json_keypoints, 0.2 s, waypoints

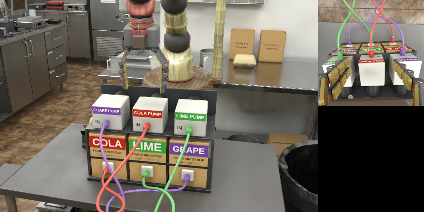R 720 69 372, -10 -1 -99, 11 -99 -1, 102. Base. Camera 1619 381 697, -89 -26 -38, -29 96 0
{"arm": {"points": [731.9, 70.0, 491.8, 712.8, 129.6, 372.7, 726.6, 8.8, 372.1]}, "base": [0.0, 0.0, 0.000]}

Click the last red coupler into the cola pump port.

{"arm": {"points": [730.7, 69.4, 492.5, 710.4, 144.3, 373.6, 727.8, -6.7, 372.7]}, "base": [0.1, 0.0, 0.000]}
